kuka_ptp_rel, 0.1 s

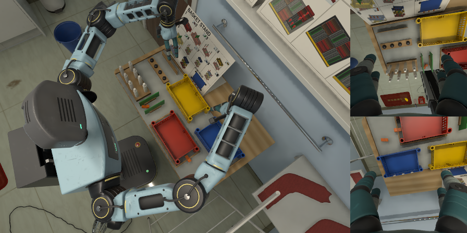R joints 113 19 -90 58 -75 107 131, 554 -128 364, 0 0 -100, 0 100 0, 112, tips 19 -66 131, 19 66 131, -19 66 131, -19 -66 131. L joints 98 54 -72 87 -86 115 -55, 495 309 329, 0 0 -100, 0 -100 0, 112, tips 19 66 131, 19 -66 131, -19 -66 131, -19 66 131. Torso joints 756. Base. Camera 271 -231 1066, 16 27 -95, 92 -39 4

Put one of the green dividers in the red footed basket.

R: PTP_REL {A1 0.03, A2 0.04, A3 0.02, A4 0.08, A5 0.02, A6 0.02, A7 0.05}
L: PTP_REL {A1 0.48, A2 0.93, A3 -1.31, A4 2.23, A5 1.15, A6 -1.04, A7 1.48}
L: GRIP(98.0)
L: SET_thumb({thumb_x 0.0, thumb_y -7.0, thumb_z 0.0})
L: SET_index({index_x 0.0, index_y 7.0, index_z 0.0})
L: SET_middle({middle_x 0.0, middle_y 7.0, middle_z 0.0})
L: SET_ring({ring_x 0.0, ring_y -7.0, ring_z 0.0})
